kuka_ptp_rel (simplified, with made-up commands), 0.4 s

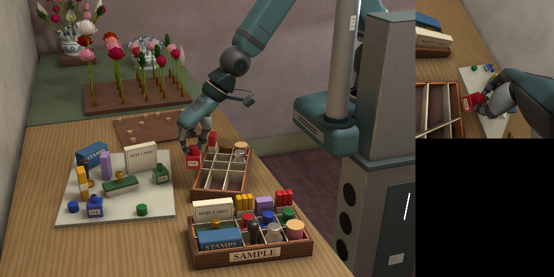R joints -94 21 121 -1 -15, 21 519 119, 16 5 -99, -27 96 1, 11, tips 15 28 124, 16 63 125, 7 45 63. Torso joints 618. Base. Camera -974 740 637, 87 -23 -44, -26 -96 -2

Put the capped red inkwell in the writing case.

PTP_REL {A1 2.06, A2 -8.92, A3 12.94, A4 -3.97, A5 1.46}
GRIP(0.0)
